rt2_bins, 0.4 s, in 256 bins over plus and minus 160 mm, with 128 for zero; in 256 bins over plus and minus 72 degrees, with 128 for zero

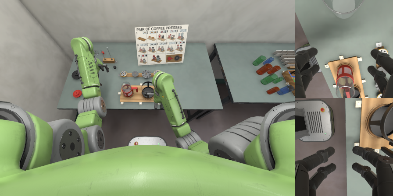R 367 -68 161, 0 0 -100, 100 -1 0, 32, tips 18 -24 146, 18 24 147, -18 24 147, -18 -24 146. L 541 313 194, -1 0 -100, 96 -27 -1, 99, tips 18 57 146, 18 -57 146, -18 -57 146, -18 57 146. Base. Head 0 66. Camera 93 1 849, 40 0 -91, 0 -100 0

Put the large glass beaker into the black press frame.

0 128 128 128 128 128 128 190 128 128 128 128 128 128 128 128 128 128 128 128 145 205 131 127 128 128 55 128 128 128 128 128 128 128 128 128 128 128 128 128 128 128 128 128
